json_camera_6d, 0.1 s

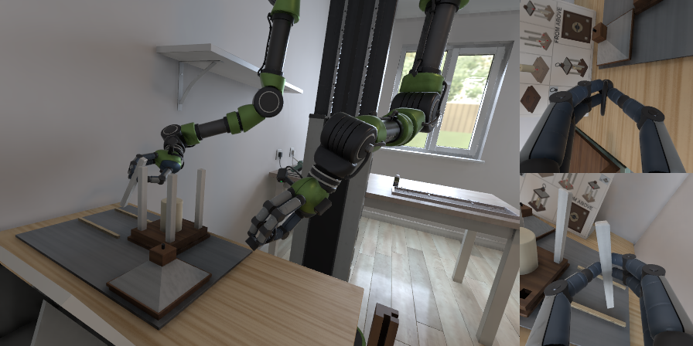R -328 6 676, -40 37 -84, -79 -61 10, 7, tips 0 -13 144, 12 12 146, -12 12 146. L 4 112 448, -77 59 -26, 24 63 74, 5, tips 0 10 145, 12 -12 148, -12 -11 147. Base. Camera 314, 11 -97 -20
{"right": {"position": [-0.328, 0.006, 0.676], "rotation": [0.473, -0.700, -0.536, -0.786, -0.610, 0.103], "gripper": 0.007, "thumb": [0.000, -0.013, 0.144], "index": [0.012, 0.012, 0.146], "middle": [-0.012, 0.012, 0.146]}, "left": {"position": [0.004, 0.112, 0.448], "rotation": [-0.598, -0.508, 0.620, 0.235, 0.628, 0.742], "gripper": 0.005, "thumb": [0.000, 0.010, 0.145], "index": [0.012, -0.012, 0.148], "middle": [-0.012, -0.011, 0.147]}, "base": [0.000, 0.000, 0.000]}

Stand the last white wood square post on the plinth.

{"right": {"position": [-0.293, -0.001, 0.668], "rotation": [0.306, -0.816, -0.491, -0.833, -0.479, 0.278], "gripper": 0.000, "thumb": [0.000, 0.013, 0.130], "index": [0.012, -0.013, 0.132], "middle": [-0.012, -0.012, 0.133]}, "left": {"position": [0.003, 0.112, 0.458], "rotation": [-0.445, -0.453, 0.773, 0.348, 0.708, 0.615], "gripper": 0.000, "thumb": [0.000, -0.020, 0.126], "index": [0.012, 0.015, 0.133], "middle": [-0.012, 0.015, 0.133]}, "base": [0.000, 0.000, 0.000]}
